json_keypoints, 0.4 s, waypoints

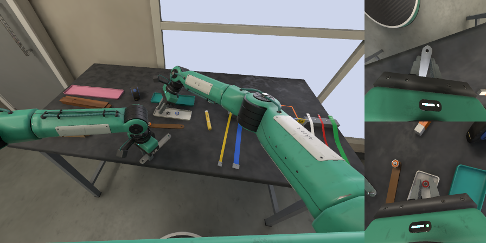R 727 94 20, -15 52 -84, 96 26 -1, 21. L 469 129 12, 0 0 -100, 64 77 0, 24. Camera 136 -1 565, 68 -2 -73, -3 -100 0
{"right": {"points": [745.1, 31.7, 121.2, 707.8, 88.8, 20.4, 747.0, 99.5, 20.1]}, "left": {"points": [468.6, 128.9, 132.0, 483.1, 145.6, 12.0, 454.8, 111.6, 12.0]}}

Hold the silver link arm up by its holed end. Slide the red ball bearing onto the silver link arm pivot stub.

{"right": {"points": [745.8, 31.3, 128.8, 718.4, 91.2, 27.9, 738.0, 96.5, 27.8]}, "left": {"points": [470.7, 128.7, 162.3, 477.3, 136.1, 42.3, 464.4, 120.5, 42.3]}}
